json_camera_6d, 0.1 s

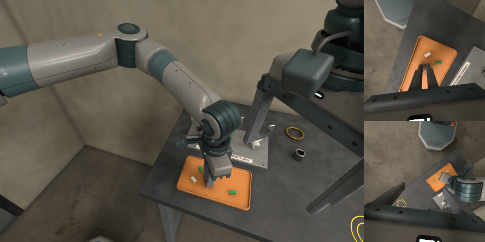R 159 73 302, 0 72 69, -43 -62 65, 128. L 83 186 577, 1 72 69, -22 -67 71, 13. Camera 552, 0 -72 -69
{"right": {"position": [0.159, 0.073, 0.302], "rotation": [-0.904, 0.298, -0.308, -0.428, -0.624, 0.654], "gripper": 0.128}, "left": {"position": [0.083, 0.186, 0.577], "rotation": [-0.976, 0.154, -0.154, -0.218, -0.672, 0.708], "gripper": 0.013}}

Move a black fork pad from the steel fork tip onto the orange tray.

{"right": {"position": [0.159, 0.073, 0.302], "rotation": [-0.904, 0.298, -0.307, -0.428, -0.623, 0.654], "gripper": 0.128}, "left": {"position": [0.083, 0.186, 0.579], "rotation": [-0.976, 0.154, -0.155, -0.218, -0.672, 0.708], "gripper": 0.022}}
